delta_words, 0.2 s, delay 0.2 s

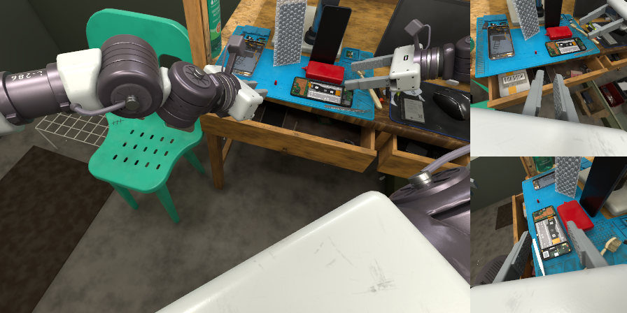R 283 418 505, -79 50 37, 43 2 90, 66. L 53 383 418, 56 54 63, 70 10 -70, 19. Camera 489, 0 84 54, 100 0 0

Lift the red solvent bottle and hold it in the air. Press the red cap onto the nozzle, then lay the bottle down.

R right 20 down 7 away 53 tipaway 1 ccw 7 L right 33 down 39 away 84 tipaway 2 ccw 8 tipright 7
